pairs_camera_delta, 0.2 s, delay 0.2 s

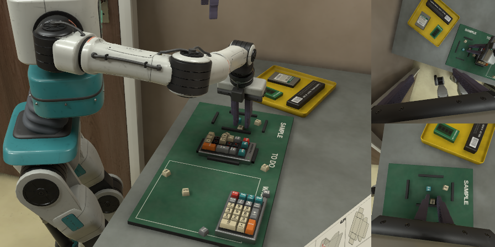R 168 -5 1414, 9 69 72, 92 22 -32, 24. L 73 -367 1492, -1 85 53, 15 52 -84, 128. Base. Camera 1580, 1 -85 -53

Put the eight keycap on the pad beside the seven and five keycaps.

R: position x=+0 y=-2 z=-2 rotation rx=+0.0 ry=+0.0 rz=-0.1 grip=-16 | L: position x=+0 y=+0 z=+0 | base forward=+0 left=+0 turn_left=+0.0
